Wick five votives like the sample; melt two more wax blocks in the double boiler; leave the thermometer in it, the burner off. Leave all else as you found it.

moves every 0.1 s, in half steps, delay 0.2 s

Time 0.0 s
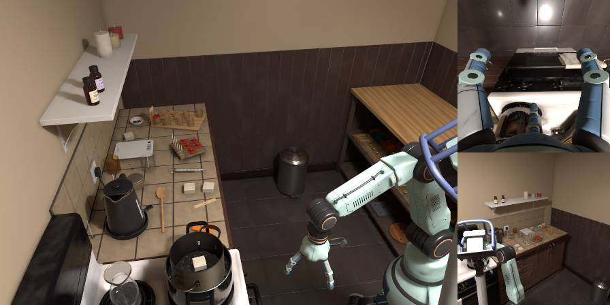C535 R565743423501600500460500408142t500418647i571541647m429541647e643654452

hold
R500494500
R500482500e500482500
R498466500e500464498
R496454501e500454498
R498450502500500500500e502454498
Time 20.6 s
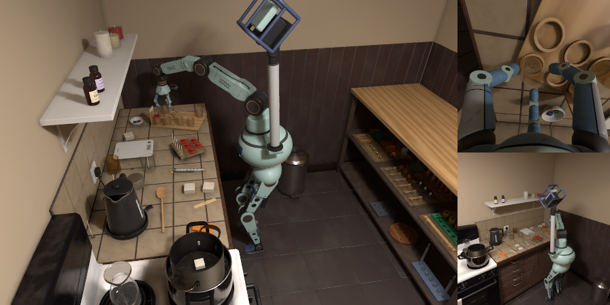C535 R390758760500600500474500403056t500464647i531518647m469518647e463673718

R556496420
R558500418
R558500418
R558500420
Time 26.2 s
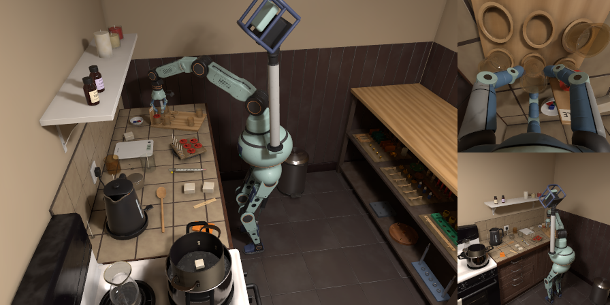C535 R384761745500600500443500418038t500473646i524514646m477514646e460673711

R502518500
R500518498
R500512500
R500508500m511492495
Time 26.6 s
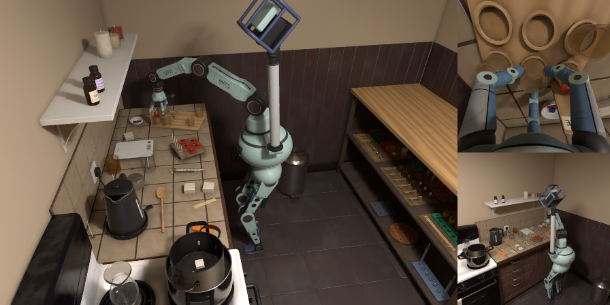C535 R385765745500600500443500418038t500473646i523514646m476514646e460674711

Rt500512496i487491495m513491495
Rt500513495i485490493m514490493
Ri484490493m515490493
Rt500510497i489493496m510493496
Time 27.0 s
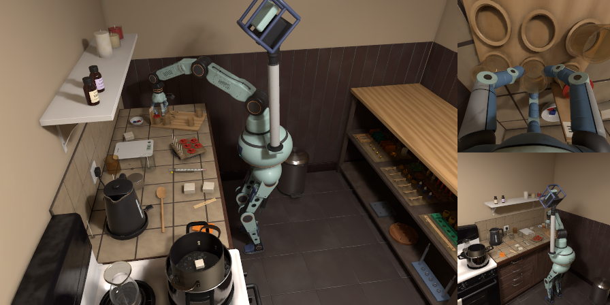C535 R385766745500600500443500418038t500473646i523514646m477513646e459675711

Rt500505498i495496498m505497498
Rt500501500i500499500m500500501
Rt500498500i502501500m498501500
Rt500496500i503502500m497502500
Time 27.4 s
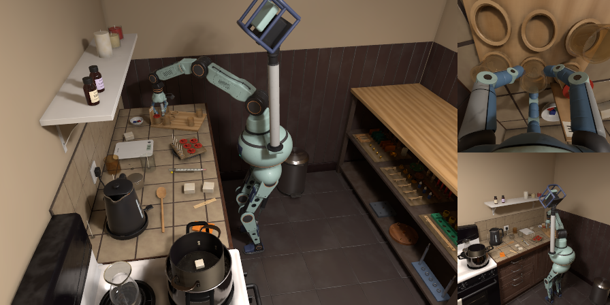C535 R385766745500600500443500418040t500472647i524514647m476514646e459675711

Rt500493500i506504500m494504500
Rt500494500m494503500
Ri504502500m496502500
hold
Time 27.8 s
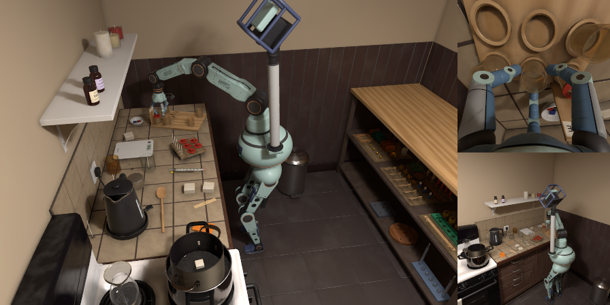C535 R385766745500600500443500418052t500466647i529517647m471517647e459675711

R500488500
R500468500
R512456501
R531456500
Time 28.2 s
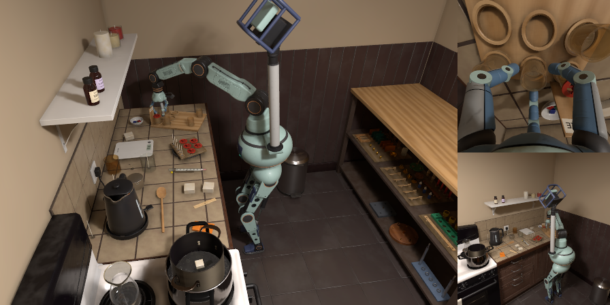C535 R385763745500600500443500418056t500464647i531518647m469518647e460673711

R556466504
R585484504500500500500
R601496505
R605500506
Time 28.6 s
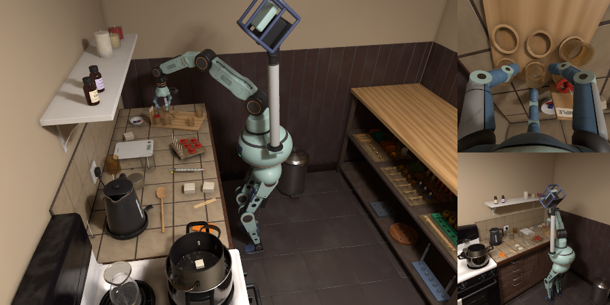C535 R397756746500600500443500418056t500464647i531518647m469518647e469660709

R607500504
R607500504
R604500503
R605500504
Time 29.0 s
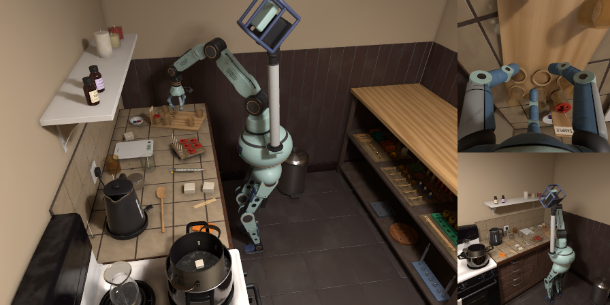C535 R420756747499600500443500418056t500464647i531518647m469518647e482645708

R599500504
R583502505
R561506503
R543512501
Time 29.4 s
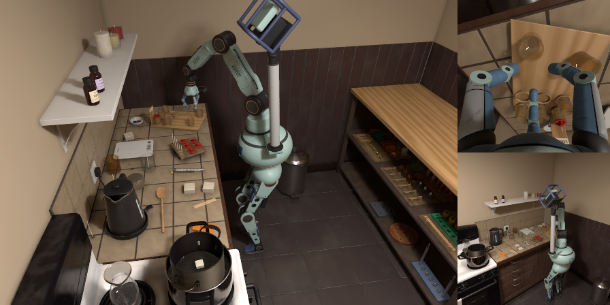C535 R442756748499600500443500418056t500464647i531518647m469518647e494637706

R524512501
hold
hold
hold
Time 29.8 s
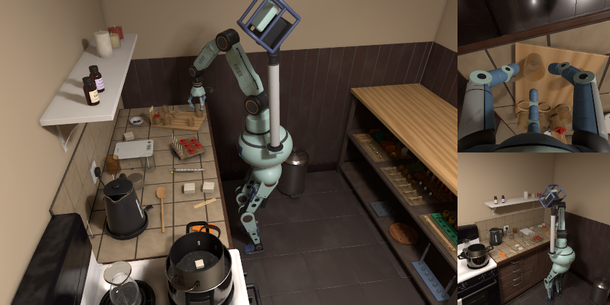C535 R448758748500600500443500418056t500464647i531518647m469518647e496636706

R500520500
R498538498
R498538500
R500526500
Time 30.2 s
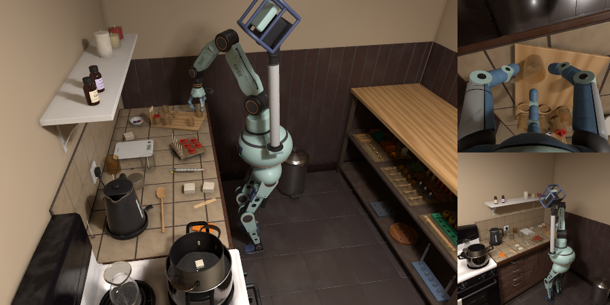C535 R448762748500600500443500418056t500464647i531518647m469518647e494638707

R500514498
R500504498
hold
hold
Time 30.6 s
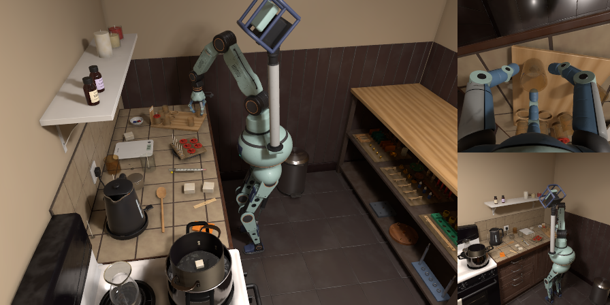C535 R448765747500600500443500418056t500464647i531518647m469518647e492639708

Rt500505500i495497500m504498500
hold
Rt500505500m504498500
Rt500505500i495497500m504498500
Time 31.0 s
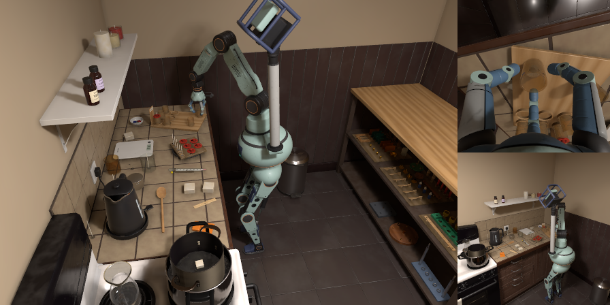C535 R448765747500600500443500418049t500468647i528516647m472516647e492639708

Rt500505500i495497500m504498500
Rt500502500m504498500
Rt500499500i500500499m504497500
Rt500504499i495497498m504498499
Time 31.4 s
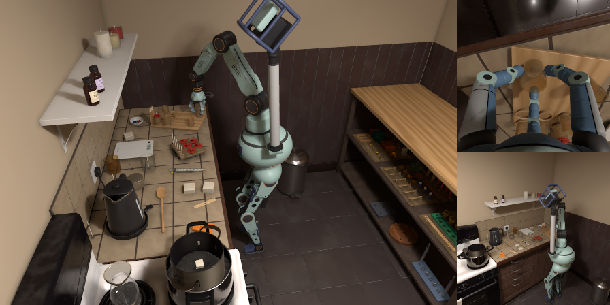C535 R448765748500600500443500418041t500472647i524514647m475515647e492639708

Rt500510496i488493495m510495496
Rt500512496i487492495m511494495
R500494500
R500484500t500510497
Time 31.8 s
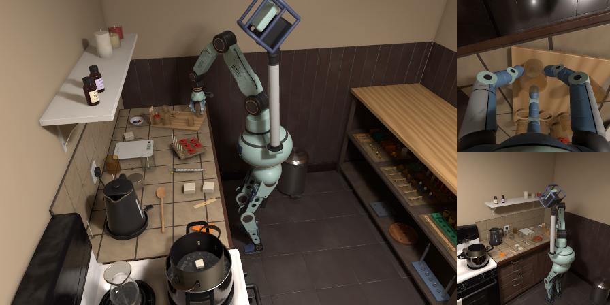C535 R448766747500600500443500418038t500473646i524514646m477514646e492639708

R489478504500498500500
R469480510500494500500
R446486515500488500500i487491494m511493495
R429494518500484500500t500512496i485490494m512492495
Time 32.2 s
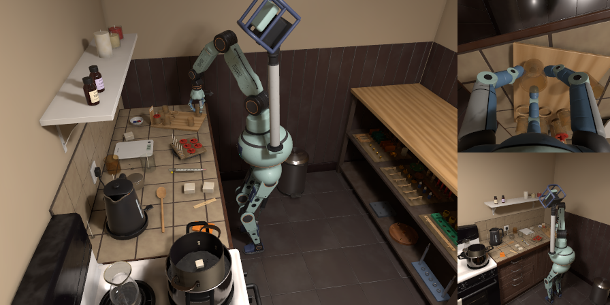C535 R445762748500600500444500417038t500473647i524514646m477514646e493639708

R420500520500484500500t500513495i484490493m514491494
R415500523500482500500t500514494i483489492m515491493
R417500524500482500500
R415500523502482502500t500514495
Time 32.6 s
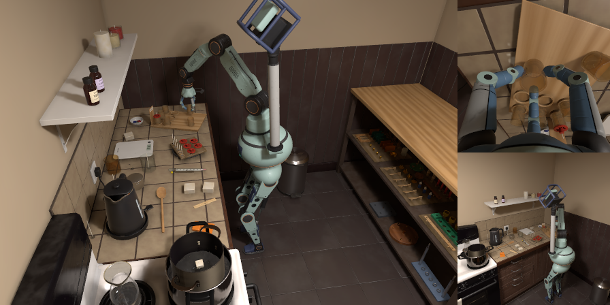C535 R428761753501600500455500410038t500473646i523514646m477513646e483646711

R422500520502482502500
R435500517500482502500
R448500514500484502500
R461500510500488500500
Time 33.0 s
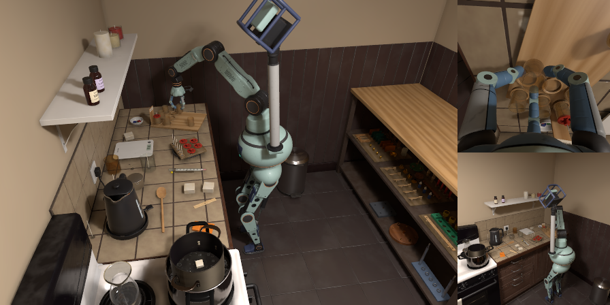C535 R411761758500600500468500405038t500473646i523514646m477514646e474657715

R476500507500492500500
hold
R500498500502500502500
hold
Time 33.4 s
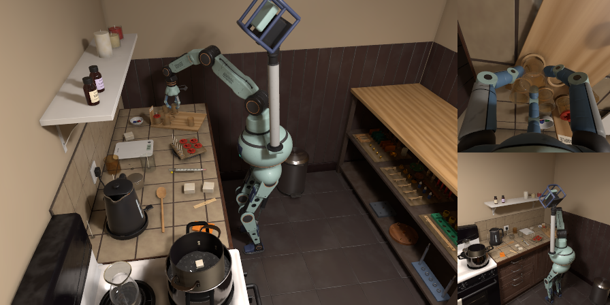C535 R405761759501600500475500403038t500473646i523514646m477514646e471661717

hold
R500506502i484488493
R502512502
R502518500
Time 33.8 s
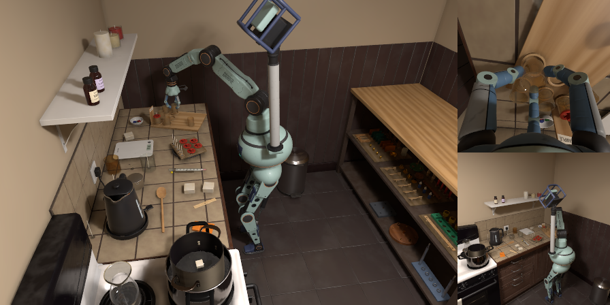C535 R405761759500600500475500403038t500473646i523514646m477514646e471661716

R500520500
R500516500
R500510500
hold
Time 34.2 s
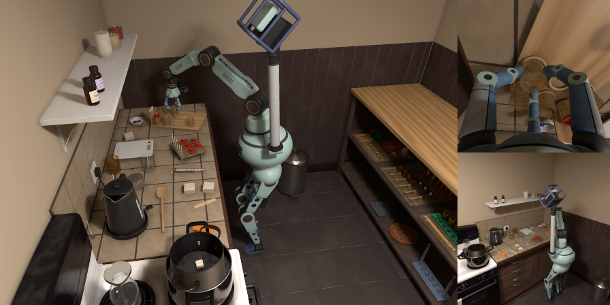C535 R405765759500600500475500403038t500473646i523513647m477514646e470662717

hold
Rm514490493
hold
R500502500t500511496i488491494m511492495
